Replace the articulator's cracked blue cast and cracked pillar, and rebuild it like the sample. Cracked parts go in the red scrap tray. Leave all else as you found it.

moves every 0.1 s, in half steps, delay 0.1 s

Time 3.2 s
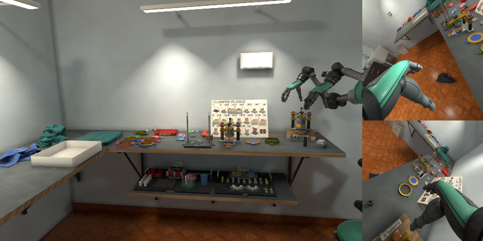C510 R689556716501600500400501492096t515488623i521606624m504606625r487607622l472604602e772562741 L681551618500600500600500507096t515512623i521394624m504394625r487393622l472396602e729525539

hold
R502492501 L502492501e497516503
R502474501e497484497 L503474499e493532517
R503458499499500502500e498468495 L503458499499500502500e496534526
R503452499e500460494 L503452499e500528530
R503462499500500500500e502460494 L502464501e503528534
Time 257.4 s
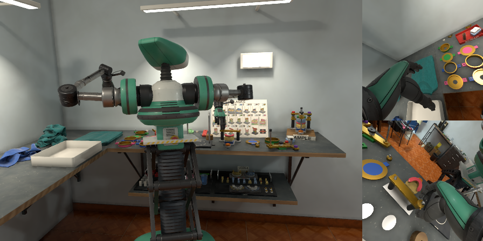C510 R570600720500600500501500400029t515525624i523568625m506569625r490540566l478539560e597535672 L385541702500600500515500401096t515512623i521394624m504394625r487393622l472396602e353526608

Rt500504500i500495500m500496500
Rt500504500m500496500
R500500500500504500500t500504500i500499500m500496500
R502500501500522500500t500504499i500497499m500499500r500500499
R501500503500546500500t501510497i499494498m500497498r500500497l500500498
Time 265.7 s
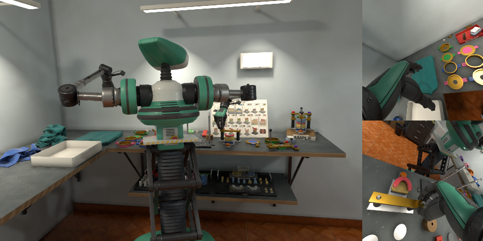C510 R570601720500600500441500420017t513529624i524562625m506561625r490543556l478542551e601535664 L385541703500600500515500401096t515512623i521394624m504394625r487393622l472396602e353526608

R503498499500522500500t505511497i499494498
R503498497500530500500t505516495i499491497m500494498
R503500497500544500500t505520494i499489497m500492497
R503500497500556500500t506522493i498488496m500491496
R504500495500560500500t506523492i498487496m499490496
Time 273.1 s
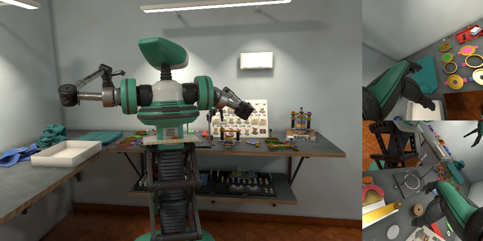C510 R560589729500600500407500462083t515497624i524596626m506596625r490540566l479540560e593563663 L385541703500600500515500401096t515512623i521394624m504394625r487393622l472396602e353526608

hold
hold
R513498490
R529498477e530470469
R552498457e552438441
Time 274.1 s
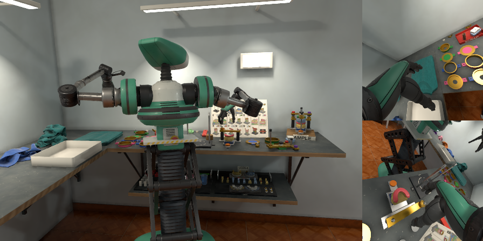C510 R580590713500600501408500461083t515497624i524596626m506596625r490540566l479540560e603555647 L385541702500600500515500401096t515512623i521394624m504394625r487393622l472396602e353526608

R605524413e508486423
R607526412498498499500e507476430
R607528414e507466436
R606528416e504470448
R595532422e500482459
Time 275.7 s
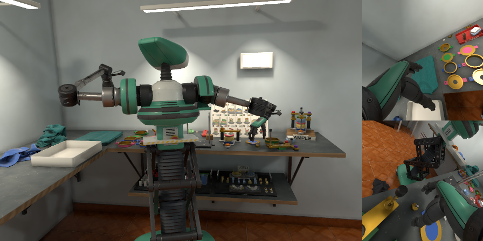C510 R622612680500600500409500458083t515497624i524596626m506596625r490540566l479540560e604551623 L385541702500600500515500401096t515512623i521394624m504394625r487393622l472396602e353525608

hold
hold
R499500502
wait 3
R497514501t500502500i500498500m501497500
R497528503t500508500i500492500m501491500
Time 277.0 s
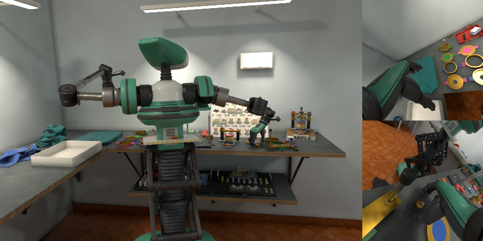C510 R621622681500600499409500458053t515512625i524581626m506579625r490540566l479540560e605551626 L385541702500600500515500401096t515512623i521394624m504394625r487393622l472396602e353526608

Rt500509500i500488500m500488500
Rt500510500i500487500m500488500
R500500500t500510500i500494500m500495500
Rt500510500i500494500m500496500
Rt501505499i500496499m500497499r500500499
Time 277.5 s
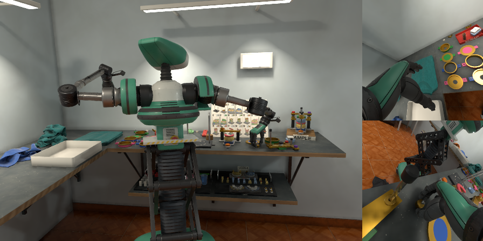C510 R621623681500600500409500458022t515526625i524564626m506563625r490540566l479540560e605551627 L385541702500600500515500401096t515512623i521394624m504394625r487393622l472396602e353526608

Rt501511497i499491498m500492498r500500497l500500498
Rt502518494i498488496m499489496
Rt502520493r500500497l501500497
Rt502521493i498488496m499490496r500500497
Ri498487496l501501498
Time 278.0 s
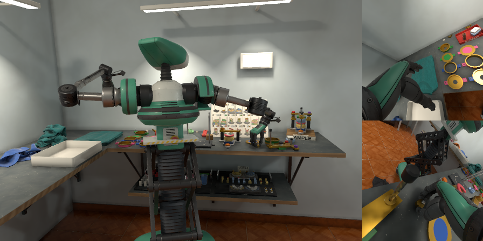C510 R621623681500600500409500458016t515529624i523562625m506560625r490540563l479540557e605551627 L385541702500600500515500401096t515512623i521394624m504394625r487393622l472396602e353526608

R500494500r500500497l500500498
R500488500l500500498
R499474497t501519494i499488496m500492497r500501497l500500498
R499458497t501517494i499489496r500501497l500501498
R500444500501500498500t501516495i499490497m500493497l500501498
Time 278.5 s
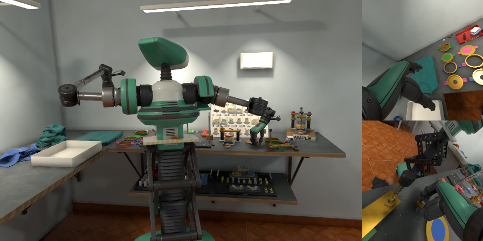C510 R621619681500600500409500459016t515529624i524561626m506560625r490540559l479540554e604551626 L385541703500600500515500401096t515512623i521394624m504394625r487393622l472396602e353526608

R500434500t501514496i498491497m500494497r500501498l500501498
R495430507500496500500t501513497i498492498m500494498l500501498
R485434515500488500500t501512497m500495498r500501499e506484507
R470444535500474500500r500501499e511474526
R454456555498460499500t501512497i499493498r499502499e514464549
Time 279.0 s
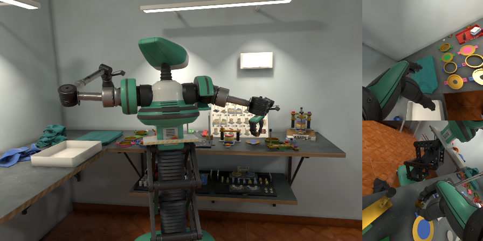C510 R619603683501600501411501454017t514528624i524561626m506559625r490541557l478542551e605550624 L385541702500600500515500401096t515512623i521394624m504394625r487393622l472396602e353526608

R438464576498446499500t501510498i499494498m500496499e515452573
R429470590500438500500t501509498m500497499
R426478591499436502500t501508498i499495498
R429482583499440502500t501507499m500498499
R445486566500452500500t501506499i499496499r500500501l501500501
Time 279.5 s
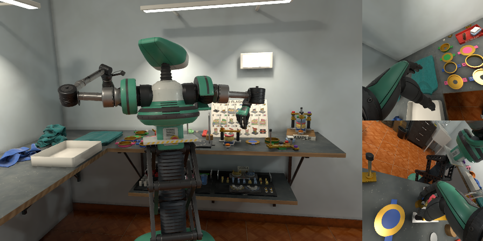C510 R603596703500600500444500417018t514527624i524561626m506560625r489543556l478542551e607538643 L385541703500600500515500401096t515512623i521394624m504394625r487393622l472396602e353526608

R462490545502466501500t501508498l501499501
R479494526502480501500t502510498i499495499m500497499
R492498510
Rt501507498
hold
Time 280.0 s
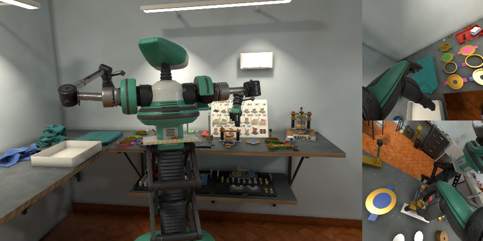C510 R596594711501600500463500407018t515528625i524562626m506560626r490543557l478541552e604529656 L385541702500600500515500401096t515512623i521394624m504394625r487393622l472396602e353526608

Rt501505499i499495498m500498499
R500500500r500499501l500500501
R497506501t501510498i499495498m500497499
R496512500499500502500t501514496i499494498m500496498l500501500
R497516501t501515496i499492498m500495498r500501499e498490510
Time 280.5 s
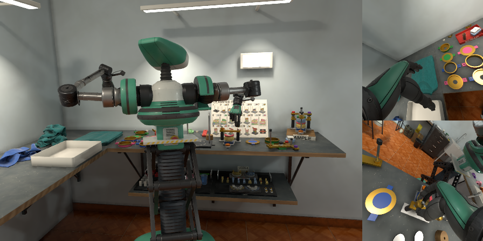C510 R595595711500600500463500407018t515527625i524561625m507560625r490542558l478541553e604529656 L385541702500600500515500401096t515512623i521394624m504394625r487393622l472396602e353526608

R499514502r500501498l500501499e499490508
R500512500e500492506
R501514498t501512497m499495498l500500499
R500510500t501510498i498493498
R500508500t501508498m499496498
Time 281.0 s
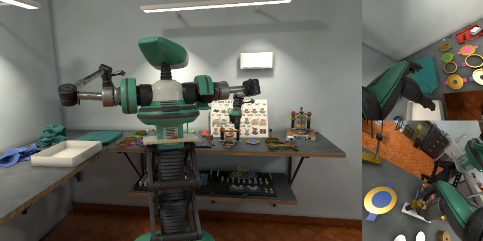C510 R595599711500600500463500407017t515528624i525561626m507560625r490543556l478542551e604527658 L385541702500600500515500401096t515512623i521394624m504394625r487393622l472396602e353525608

R498506499t501507498i498494498m500497499
R500504500500504500500t501506498m500498499l501500500
R499502502500522500500t501506499r500500501
R501500503500544500500t501512497i499494498m500497499
R503500503500574500500t502517495i498491497m500495498l501499501
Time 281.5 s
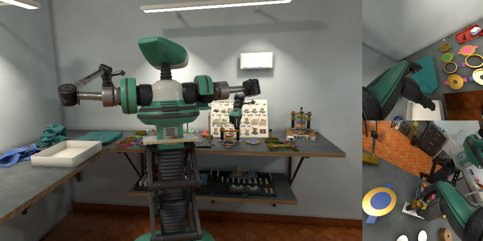C510 R595600711500600500454500411018t515527624i524561626m506559625r490543557l478542551e604528658 L385541702500600500515500401096t515512623i521394624m504394625r487393622l472396602e353525608

R505500504500596500500t502520494i498489496m500493497e513542447
R506500502500608500500t503518495r500500499
R504500500500610500500t503516496l500501499
R504500500500612500500t503514496m499493497
R505500498500612500500t502513497i498490497m499494498r500501499
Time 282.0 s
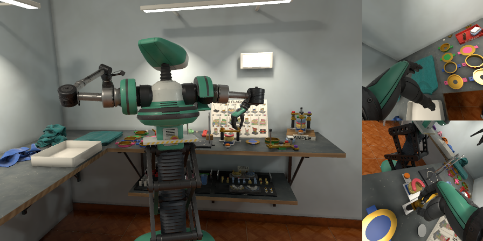C510 R595600712500600500403500476016t514529624i524561626m507559625r490543556l478542551e607538644 L385541702500600500515500401096t515512623i521394624m504394625r487393622l472396602e353526608

R504500495500610500500t502511497m500495498
R504500495500610500500i498491497m500495498
R502500494500612500500t503510498i499491497m500495498e466548399
R502500494501612498500t503509498i499492497
R501500492501610498500t503508498m500496498e454544418
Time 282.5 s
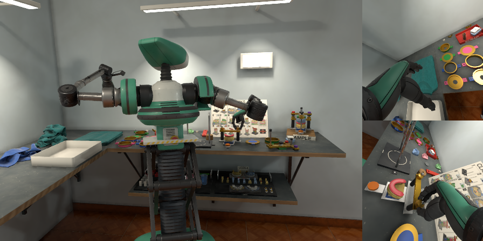C510 R596600712499600499425500567017t514529624i524561626m506560625r490543556l478542551e602555620 L385541703500600500515500401096t515512623i521394624m504394625r487393622l472396602e353526608

R501502492500610500500e455540432
R498500495500612500500t504510498m500495498e462528445
R498500495498612499500t504514496i498490497m500493497
R495500496498610499500t505517495i498488496m499491497
R495502496501610498500t505517495i498487496
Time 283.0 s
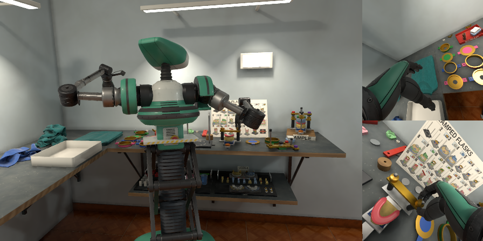C510 R596600711499600500512501599017t514529624i524562626m507560625r490543556l478542551e593563604 L385541703500600500515500401096t515512623i521394624m504394625r487393622l472396602e353526608

R494500498501612498500
R494500498498612499500t505515496i498488496
R494502500497612501500t504513496m500492496e535500588
R493502501498610499500t504512497i497489496m500493497
R493500501498600499500t504510498i498490497m501494498
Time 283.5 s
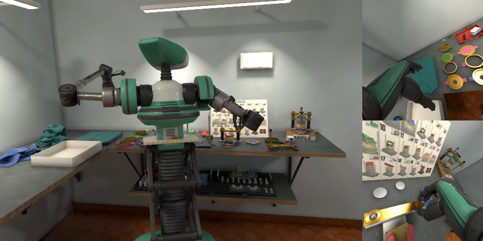C510 R596600711499600501589501546016t514529624i524561626m506559625r490543556l478542551e595568615 L385541702499600500515500401096t515512623i521394624m504394625r487393622l472396602e353526608

R492500503498588499500t505512497i498490497e532464595
R495500502496580500500t505514496i498489496m500493497e552400590
R500500500496574500500t504512497i498490497m500494498e552368584
R503500499496560498500t503510498m499495498e531396567
R502500501498534499500i498491497
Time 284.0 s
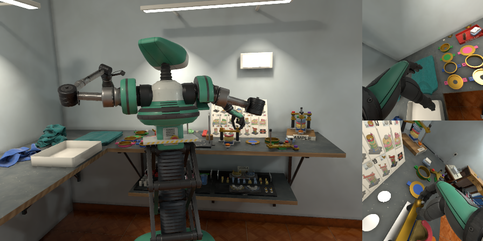C510 R595600711500600501597501475017t515528624i524561626m506559625r490543556l478542551e604552638 L385541702500600500515500401096t515512623i521394624m504394625r487393622l472396602e353526608

Rt503510498m500497499
Rt503509498i499493498
hold
Rt503508498i499494498m500498499
Rt501503499i499498499m500499499e503486503
R500500500500496500500t499500500i499500500m500501500
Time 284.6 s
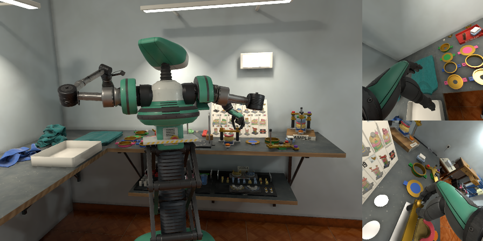C510 R595600711500600500594500466017t515527624i524561626m506559625r490543556l478542551e606546642 L385541702500600500515500401096t515512623i521394624m504394625r487393622l472396602e353526608

R497500501500476500500t500499500i500501500e501502483
R497498501500450500500t500498500i500502500m500502500
R496494498500418500500t500498500i500502500m500502500e491540421
R497488497500396500500t500496500i500504500m500505500
R500484496501384498500t501495500i500508499m500511500r500500503l500499501
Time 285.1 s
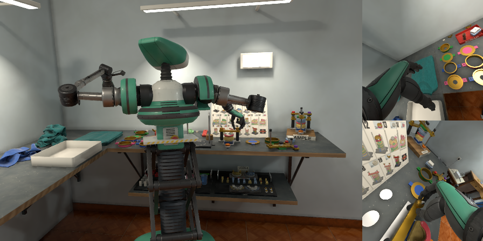C510 R595600711499600500600501498023t514525624i523565626m506562625r490543556l478542551e605550634 L385541703500600500515500401096t515512623i521394624m504394625r487393622l472396602e353526608

R502484496503382497500t501498500i500507499m500511500r500498506l501498505
R503490497503382497500i500504499m500507500r500496506l500498504e458516386
R503494497501382498500m500501500r500498505l501498506e467496413
R503496497501384498500i500499500m500498500r500500503l500499504
R503498499502388501500r500501503l501499504
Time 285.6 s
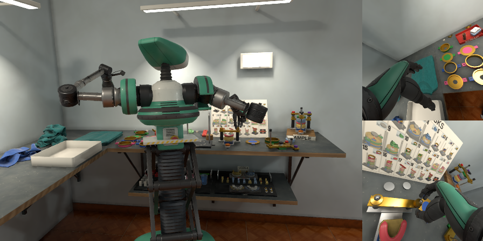C510 R595597711500600499555501584035t515522624i523572625m506573625r490540562l478540555e598556607 L385541702500600500515500401096t515512623i521394624m504394625r487393622l472396602e353526608

R504500502504392502500r500500502l500500502
R506498502504396502500i500499500e499528523
R504498502501394503500r500499501e501552550
R501498503501388503500
R500500504502382501500
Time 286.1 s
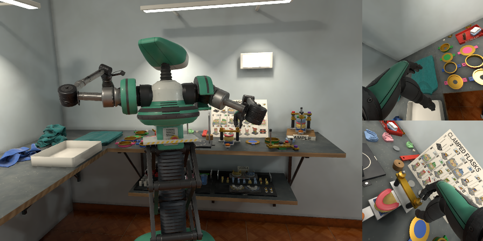C510 R596597710500600499465501594034t515522624i523571625m506571625r490540565l479539559e596559607 L385541702500600500515500401096t515512623i521394624m504394625r487393622l472396602e353526608

R500500504500380500500
R500498504500380500500
R500498504500380500500
R500500504501382498500e527422602
R498500504501382498500
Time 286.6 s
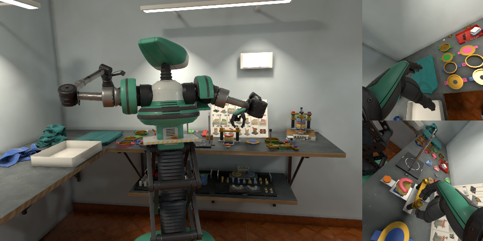C510 R596597711500600500402500518034t515522624i523571625m506571625r490540566l479539559e605552630 L385541702500600500515500401096t515512623i521394624m504394625r487393622l472396602e353525608

R497502503500382500500
R497504503500382500500
R497508501500388500500
R496514498500400500500
R497516497500424500500e491472537
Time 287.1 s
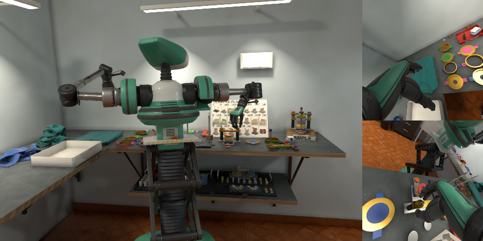C510 R596598712500600500433500426034t515522624i523571625m506571625r490540566l479539559e605530654 L385541703500600500515500401096t515512623i521394624m504394625r487393622l472396602e353526608

R499512497502458501500e498492516
R500504500e500500504
Re500502500
hold
Rt500502500m500498500
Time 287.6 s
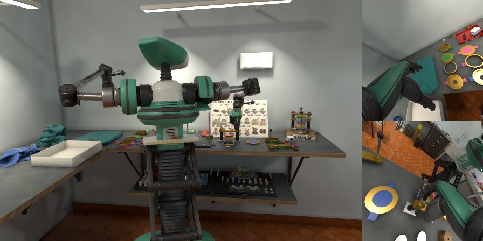C510 R596600712500600500463500407034t515522624i523571625m506571625r490540566l479539559e603526659 L385541702500600500515500401096t515512623i521394624m504394625r487393622l472396602e353526608

R497498501500500500500t500505500i500494500m500495500
R496500500i500491500m500495500
Rt500505500i500496500m500495500
Rt500504500i500496500m500495500
Rt500502500i500499500m500499500
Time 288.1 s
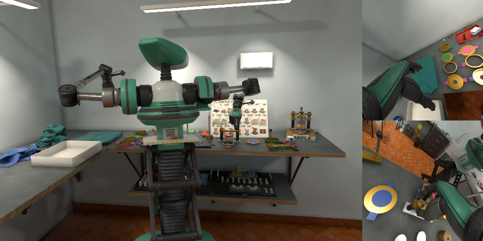C510 R595600712500600500463500407023t515527624i523564625m506566625r490540566l479539559e603526659 L385541702500600500515500401096t515512623i521394624m504394625r487393622l472396602e353526608

R500498500t501509497i500495499m500497498r500501499l500500499
R500498500498518499500t501515495i499494498m500495497r500500497l501500497
R501500503498540499500t501511497i499495499m500497499
R504500502500570500500t501512497i499494498m500497499r500500497
R504498500502592501500t502512497i499493498m499496499r500500497l501501498
